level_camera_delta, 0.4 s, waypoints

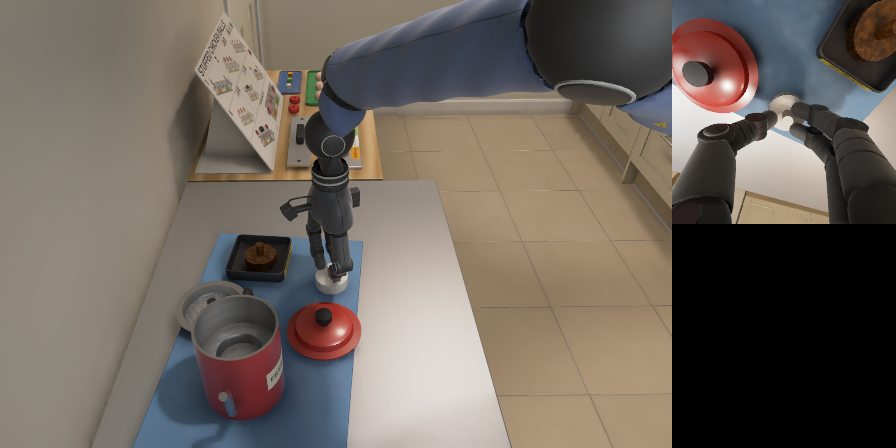R -9 665 737, 1 100 0, -34 0 94, 16, tips 0 -20 176, 15 19 178, -15 19 178. Camera 730, 0 61 79, 100 0 0

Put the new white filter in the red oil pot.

R501503500500500500496t500504500i500496500m500496500
